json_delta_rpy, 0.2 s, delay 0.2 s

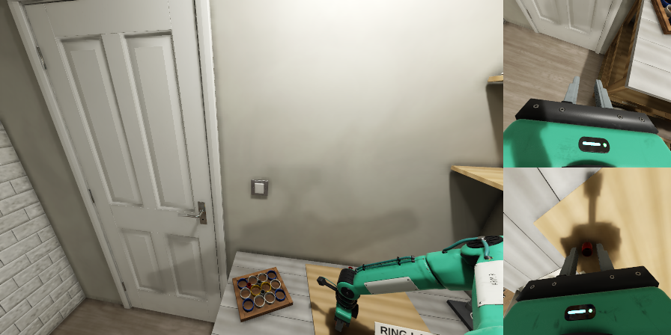R 398 -531 799, 0 0 -100, 58 -82 0, 37. L 434 189 863, 63 -27 -73, -40 -91 -1, 30. Base. Camera 139 -39 1605, 85 -38 -35, -41 -91 0

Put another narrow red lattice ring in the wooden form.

{"right": {"position": {"x": -0.2, "y": -0.4, "z": 0.0}, "rotation": {"roll": 0.2, "pitch": -0.1, "yaw": 0.0}, "grip": 0.00}}
